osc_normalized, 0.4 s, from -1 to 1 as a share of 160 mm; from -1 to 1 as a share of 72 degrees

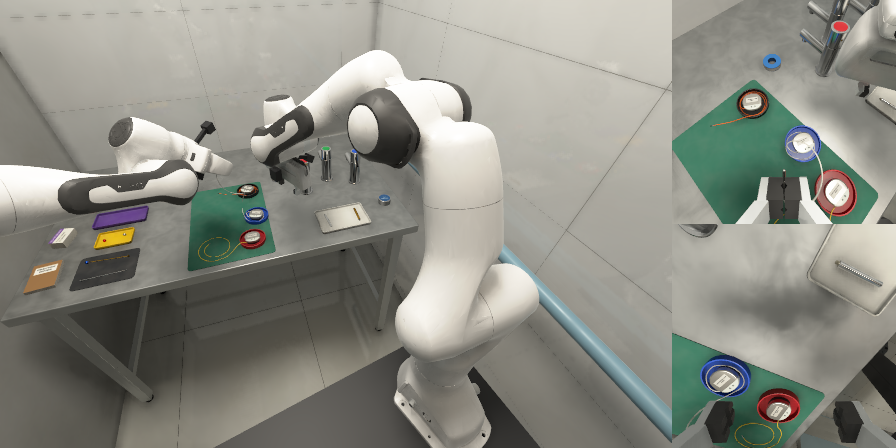R 708 -265 148, 0 0 -100, -95 -31 0, 69. L 771 -67 244, 43 -59 -69, -81 -59 0, 1. Camera -90 -37 719, 66 -33 -67, -45 -89 0

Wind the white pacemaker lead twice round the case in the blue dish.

[0.000, 0.001, 0.000, 0.000, 0.000, 0.000, -0.74, -0.034, -0.103, -0.179, 0.035, 0.026, -0.019, 1.00]
